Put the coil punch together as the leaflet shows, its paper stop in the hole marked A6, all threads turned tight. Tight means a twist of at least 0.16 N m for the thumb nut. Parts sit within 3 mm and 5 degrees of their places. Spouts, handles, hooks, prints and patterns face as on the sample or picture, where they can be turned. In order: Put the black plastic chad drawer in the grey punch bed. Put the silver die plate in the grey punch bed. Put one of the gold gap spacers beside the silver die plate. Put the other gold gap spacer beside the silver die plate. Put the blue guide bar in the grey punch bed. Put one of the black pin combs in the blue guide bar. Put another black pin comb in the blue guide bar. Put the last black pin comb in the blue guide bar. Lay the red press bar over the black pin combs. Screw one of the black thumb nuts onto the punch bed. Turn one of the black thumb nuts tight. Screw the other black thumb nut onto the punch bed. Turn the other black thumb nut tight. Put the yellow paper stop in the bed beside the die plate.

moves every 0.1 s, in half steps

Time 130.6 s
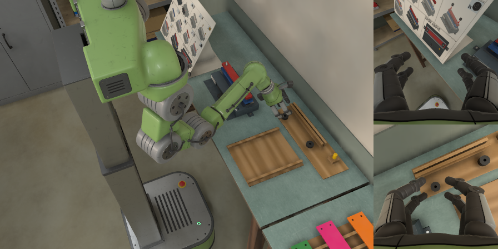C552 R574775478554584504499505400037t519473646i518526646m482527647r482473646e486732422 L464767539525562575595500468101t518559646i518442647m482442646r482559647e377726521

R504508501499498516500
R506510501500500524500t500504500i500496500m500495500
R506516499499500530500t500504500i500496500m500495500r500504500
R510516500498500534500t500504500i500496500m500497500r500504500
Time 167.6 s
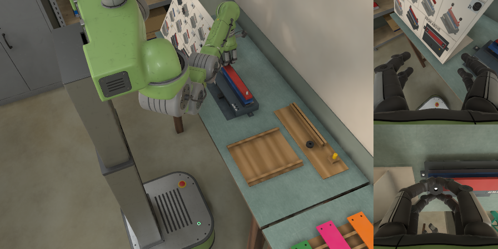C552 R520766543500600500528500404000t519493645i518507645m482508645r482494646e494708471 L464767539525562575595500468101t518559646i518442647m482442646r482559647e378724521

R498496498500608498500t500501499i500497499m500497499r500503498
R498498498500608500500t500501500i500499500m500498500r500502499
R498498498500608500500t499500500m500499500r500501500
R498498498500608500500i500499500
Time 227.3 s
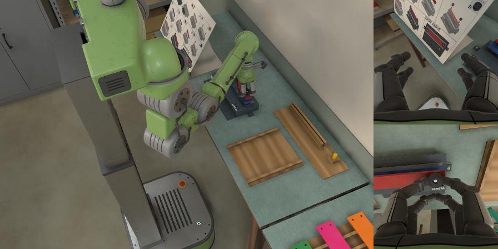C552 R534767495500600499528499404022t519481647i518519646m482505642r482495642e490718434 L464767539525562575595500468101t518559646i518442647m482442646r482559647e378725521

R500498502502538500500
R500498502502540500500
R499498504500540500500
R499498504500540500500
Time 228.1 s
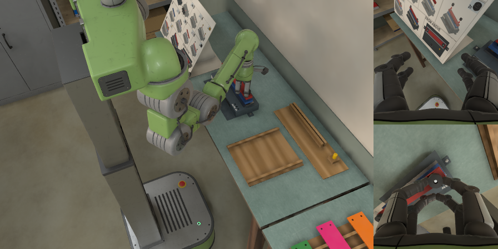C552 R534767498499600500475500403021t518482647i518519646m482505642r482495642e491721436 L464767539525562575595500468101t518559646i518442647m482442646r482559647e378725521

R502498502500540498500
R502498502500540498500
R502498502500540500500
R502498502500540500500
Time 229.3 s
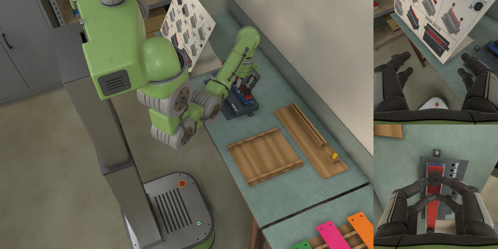C552 R536767502500600500410500456021t517482647i518518647m482505642r482495642e493724440 L464767539525562575595500468101t518559646i518442647m482442646r482559647e377725521

R510498492500542500500t502523489i498469484m500483490r500517490
R510498490500542500500t502522490i498470485m500484491r500516491
R508498489500534500500i497470485
Ri497470485
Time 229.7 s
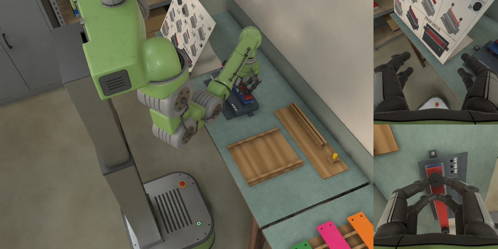C552 R537767501499600500402499479021t517482647i518519647m482505642r482495642e494725440 L464767539525562575595500468101t518559646i518442647m482442646r482559647e378725521

Ri497470485
R501500494498502498500i497470486m500484492r500515492
Ri497470486
Ri496470486
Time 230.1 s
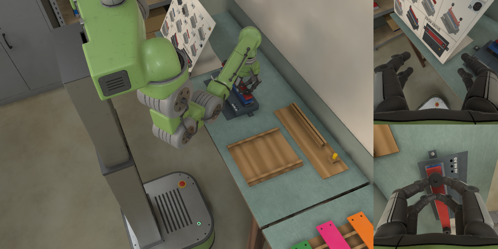C552 R537767501500600500402500481021t517482647i518519647m482506642r482495642e494725441 L464767539525562575595500468101t518559646i518442647m482442646r482559647e378725521

Ri496470485
Rt502521491i496470486
Ri496470486
R501498492500508500500i496470486m500485492
R503498492500520500500i496470486
R505500493500530500500i495470486
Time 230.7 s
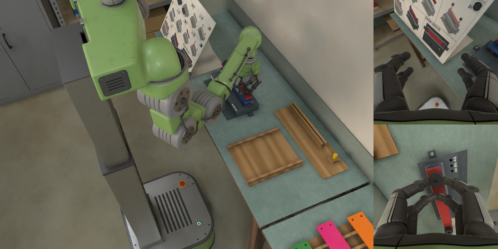C552 R537767501500600500401500486022t517482647i518519647m482506642r482495642e495725441 L464767539525562575595500468101t518559646i518442647m482442646r482559647e378725521

R505500493500536500500i495470486
R505500495500536500500i495470486r500514492
R505500495500536500500i495470486
R505500495500528500500i495470486
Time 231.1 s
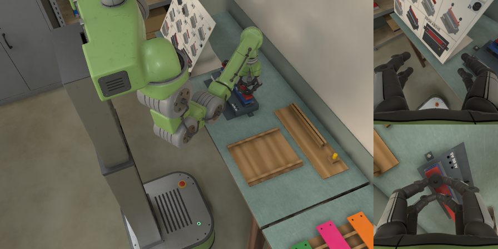C552 R539767501500600500400500507023t517481647i518520647m482506642r482495642e495726441 L464767539525562575595500468101t518559646i518442647m482442646r482559647e378725521

R503500496500516500500i495470486
Ri494469485
R499500494i494469485
Ri494470485
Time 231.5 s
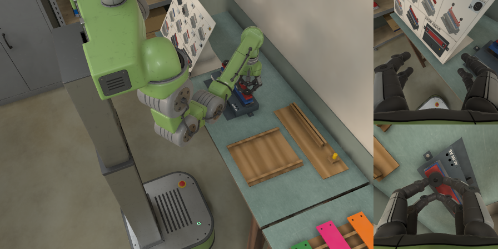C552 R539767502500600500401500517022t517482647i518520647m482506642r482495642e496726441 L464767539525562575595500468101t518559646i518442647m482442646r482559647e378725521

Ri494470486
Rt502520491i494470486
Ri494470486
Ri493470486
Rt501511496i497484494m500492496r500507496
R497498491t499500500i500499500m500499500r500501500
Rt500499500i500501500m500501500r500499500
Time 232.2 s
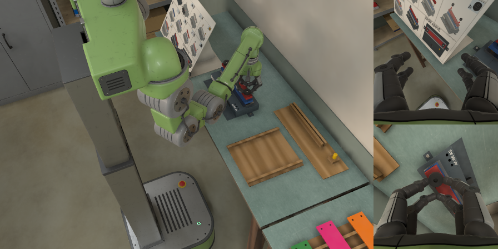C552 R539767501500600500401500517024t517481647i518521647m482506643r482494642e496726441 L464767539525562575595500468101t518559646i518442647m482442646r482559647e378725521

Rt501499500i500501500m500502500r500499500
R501486492t501499500i500501500m500502500r500498500
R503464492498498500500t501498500i500501500m500502500r500498500
R513450484496488497500t501493499i500506499m500513502r500487502e502454498 Le498502498
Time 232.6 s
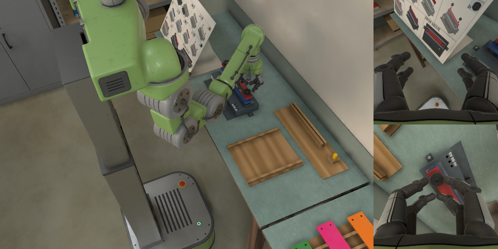C552 R540762500500600500401500516030t518478647i518523647m482509643r482491643e496724441 L464767538525561575595500468101t518559646i518442647m482442646r482559647e378725521

R528454467493476493500t501495499i500505499m500515503r500485503e502444488 Le499502496
R541466453491468492500i500502500m500514503r500486503e502454480 Le501500496
R546482445491466492500e506474481
R547492443490464490500i500499500m500504501r500495501e502488480 Le502498502
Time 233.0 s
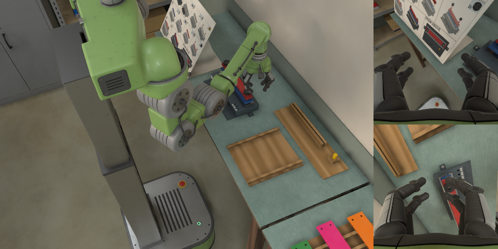C552 R547756492505600495400505497038t518473646i518527647m482523646r482477646e497716438 L464767539525562575595500468101t518559646i518442647m482442646r482559647e377725521

R549498444490462490500
R548500446490464490500m500502500
R546498445490464490500m500501500
R546498445490464490500
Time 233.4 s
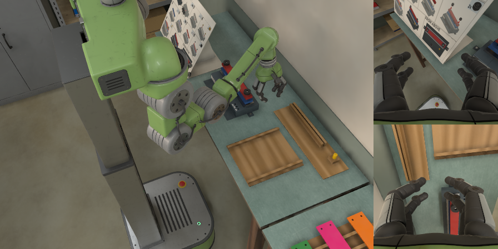C552 R558756481514599491405510470037t518473646i518526647m482526647r482474646e497715434 L464767539525562575595500468101t518559646i518442647m482442646r482559647e377725521

R546500445490464490500
R549502444490464490500
R549502444490462488500
R547502443490462490500
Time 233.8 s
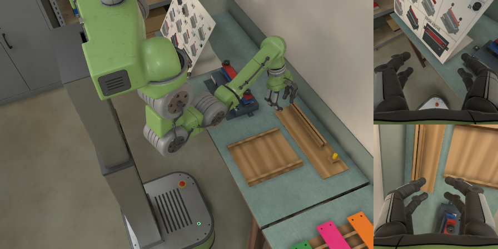C552 R569756468525596489420514442037t518473646i518526647m482526647r482474646e497716429 L464767539525562575595500468101t518559646i518442647m482442646r482559647e377725521

R547502443490464490500
R547504443490464490500
R546508445490464490500
R548510446490464488500
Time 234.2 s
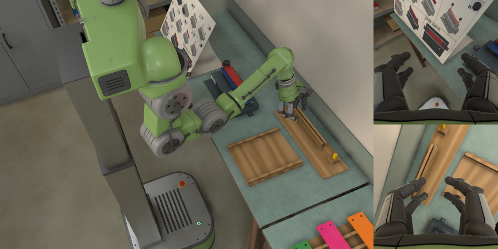C552 R580758457534594489438513422037t518473646i518526647m482526647r482474646e496719424 L464767539525562575595500468101t518559646i518442647m482442646r482559647e377725521

R549512444490464488500
R547514443490464490500
R547516443492464490500
R547518443492464490500
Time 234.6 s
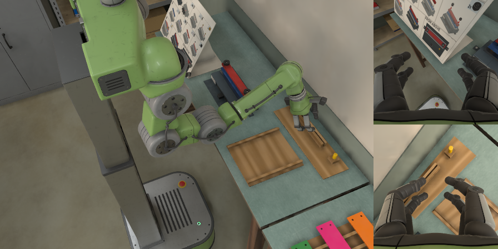C552 R590761446542590493462511408037t518473646i518526647m482526647r482474646e496722419 L464767538525562575595500468101t518559646i518442647m482442646r482559647e377725521

R547518443490464490500
R549520444490464488500
R549522444490462488500
R547520443490464490500
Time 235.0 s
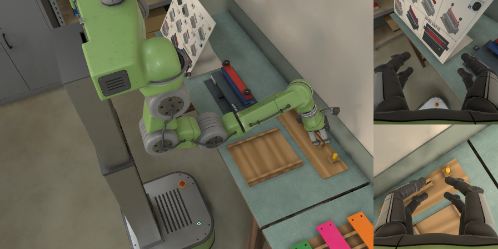C552 R600765436549587498485507401037t518473646i518526647m482526647r482474646e497725414 L464767538525562575595500468101t518559646i518442647m482442646r482559647e377725521

R546520445492466490500
R539520454494470491500
R531514465493476493500
R518508477495484495500
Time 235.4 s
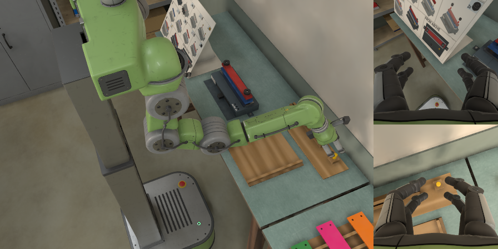C552 R608769426553585505507501400037t518473646i518526647m482526647r482474646e500726411 L464767538525561575595500468101t518559646i518442647m482442646r482559647e377725521

R508504487
R501502494500498498500
hold
hold
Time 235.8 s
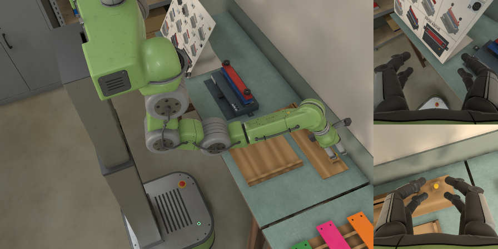C552 R610770425554584506510500401037t518473646i518526647m482526647r482474646e500726410 L464767538525561575595500468101t518559646i518442647m482442646r482559647e377725521

R498498500500500500500
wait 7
R496514499499500504500t500504500i500495500m500495500r500504500
R494530499498500510500
R494542499497500514500t500504500m500496500r500504500
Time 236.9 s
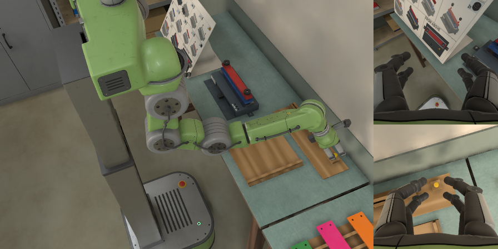C552 R609773425551586505510500401031t518476646i518523647m482523647r482477646e501726410 L464767538525561575595500468101t518559646i518442647m482442646r482559647e377725521

R494544497497500514500t500503500i500495499m500496499r500504499
R496542497500500510500t500508498i500487496m500487496r500513496
R496538497501500508500t500501500i500497499m500497500r500502500
R496530499i500503501m500503501r500497501
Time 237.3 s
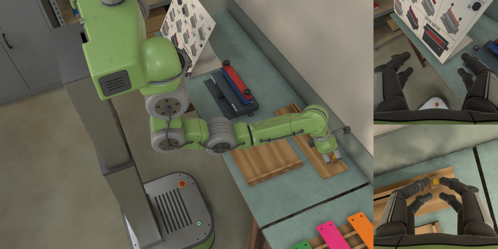C552 R608781425545589505510500401017t518482645i518515645m482515645r482484644e504727411 L464767538525562575595500468101t518559646i518442647m482442646r482559647e377725521

R496524499
R496514499
hold
hold
hold
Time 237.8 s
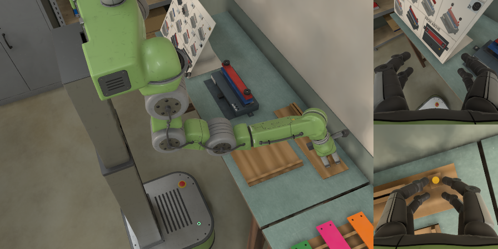C552 R608785425544590505511500401025t518479646i518520647m482520646r482479646e504728411 L464767538525561575595500468101t518559646i518442647m482442646r482559647e377725521

R500500500t500504500i500495500m500496500r500504500
hold
Rt500504500i500495500m500496500
R498500498t500504500i500495500m500496500r500504500
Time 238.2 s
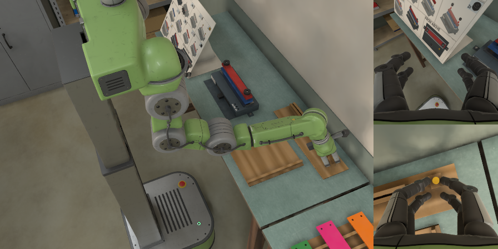C552 R608785425544590505511500401016t518484646i518516647m482517646r482483646e505728411 L464767538525561575595500468101t518559646i518442647m482442646r482559647e377725521

Rt500504500i500495500m500496500r500504500
Rt500504500i500495500m500496500r500504500
R498498500t500499500i500499499m500495500r500504500
Ri500500499m500495500r500504500
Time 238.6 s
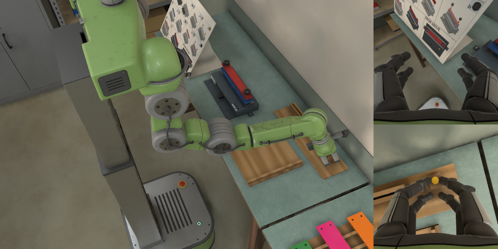C552 R608786424544590505511500401013t518485647i518513647m482512646r482487646e504728411 L464767538525561575595500468101t518559646i518442647m482442646r482559647e377725521

Rm500495500r500504500
Rm500495500r500504500
Rm500495500r500504500
Rm500496500r500504500
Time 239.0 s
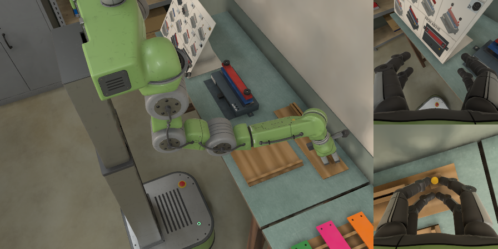C552 R608786425544590505511500401014t518484646i518514646m482506647r482492646e504728411 L464767538525561575595500468101t518559646i518442647m482442646r482559647e377725521

Rr500504500
Rt500503499i500496499m500496498r500504498
Rt500508497i500489496m500488494r500511495
R498496500t500513495i500482492m500481490r500517491
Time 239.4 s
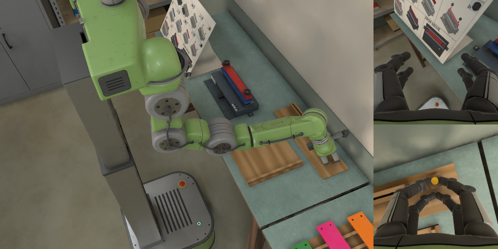C552 R608786425544590505511500401010t518486646i518512646m482505646r482493646e504728411 L464767538525561575595500468101t518559646i518442647m482442646r482559647e377725521

R498478500t500513494i500481491m500480489r500519490
R495458503t500512495
R481438513500498500500
R463428526500496500500
